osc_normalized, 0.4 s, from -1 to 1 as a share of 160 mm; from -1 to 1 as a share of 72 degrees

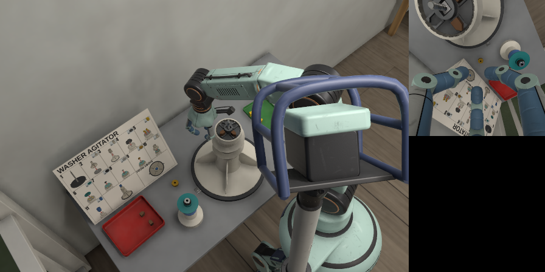R 412 110 365, 2 0 -100, -33 94 0, 26, tips 0 -21 147, 18 10 146, -18 11 147. Base. Camera -125 540 1463, 41 -33 -85, -69 -73 -5

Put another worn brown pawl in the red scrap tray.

[-0.259, -0.487, 0.082, 0.006, 0.003, 0.072, 0.64, 0.000, 0.000, 0.000, 0.000, 0.000, 0.000, 0.000, 0.000, 0.000, 0.000, 0.000, 0.000]
